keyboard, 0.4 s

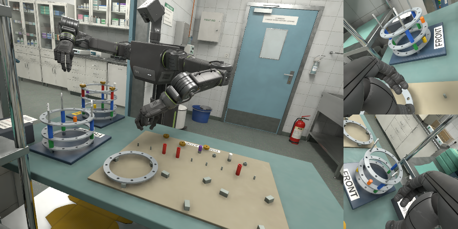R -436 142 856, 0 100 -1, 18 0 -98, 30, tips 12 18 105, 20 61 105, 6 60 105, -8 34 55, -18 33 50. L -57 281 646, -10 98 15, 96 5 29, 23, tips 12 -21 104, 20 -57 105, 5 -57 105, -8 -34 56, -18 -33 50. Base. Camera 400, 4 33 94, 99 -13 0

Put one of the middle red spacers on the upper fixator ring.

L> d55 f34 w5 i4 q10
